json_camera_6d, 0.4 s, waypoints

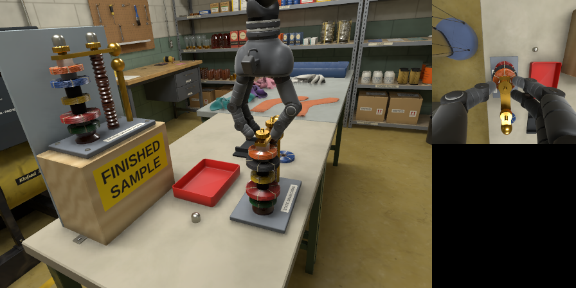R 99 -32 552, 8 91 42, -85 -16 50, 30, tips 0 -27 177, 15 26 178, -15 25 178. Base. Camera 1306, -8 -91 -41
{"arm": {"position": [0.099, -0.032, 0.552], "rotation": [-0.521, 0.395, -0.757, -0.850, -0.158, 0.502], "gripper": 0.030, "thumb": [0.000, -0.027, 0.177], "index": [0.015, 0.026, 0.178], "middle": [-0.015, 0.025, 0.178]}, "base": [0.000, 0.000, 0.000]}

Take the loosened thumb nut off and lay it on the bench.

{"arm": {"position": [0.099, -0.033, 0.552], "rotation": [-0.515, 0.391, -0.763, -0.853, -0.154, 0.498], "gripper": 0.019, "thumb": [0.000, -0.021, 0.177], "index": [0.015, 0.018, 0.178], "middle": [-0.015, 0.021, 0.179]}, "base": [0.000, 0.000, 0.001]}
